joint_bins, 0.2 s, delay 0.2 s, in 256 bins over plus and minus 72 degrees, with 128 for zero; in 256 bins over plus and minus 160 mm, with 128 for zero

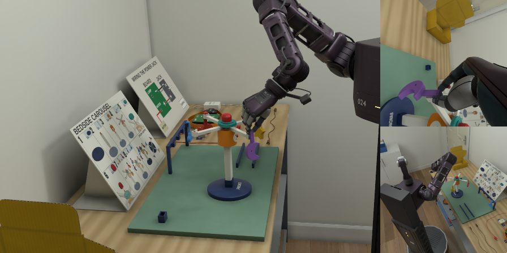R joints 135 17 -133 123 71 -68 89, 475 -83 255, 8 -42 -91, 99 13 2, 1, tips 13 29 105, 13 50 106, 5 37 57, -8 34 51, -18 34 45. Torso joints 627. Base. Camera 1169 1002 730, -40 -85 -34, -89 44 -7

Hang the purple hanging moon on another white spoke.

128 128 128 128 128 128 127 0 128 128 128 128 128 128 128 128 128 128 128 128 128 128 128 128 128 128 128
